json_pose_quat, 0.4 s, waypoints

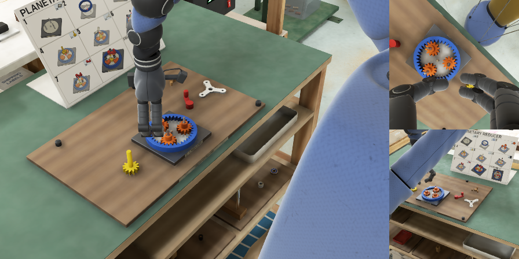R 599 28 101, -1 -1 -100, -70 71 1, 20, tips 0 -22 159, 15 20 160, -15 21 160. Camera -186 630 927, 55 -52 -65, -69 -72 -2
{"arm": {"position": [0.599, 0.028, 0.101], "rotation": [0.007, 0.380, -0.925, 0.000], "gripper": 0.020, "thumb": [0.000, -0.022, 0.159], "index": [0.015, 0.020, 0.160], "middle": [-0.015, 0.021, 0.160]}}

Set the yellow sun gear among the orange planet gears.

{"arm": {"position": [0.598, 0.108, 0.091], "rotation": [0.004, 0.380, -0.925, -0.001], "index": [0.015, 0.021, 0.160]}}
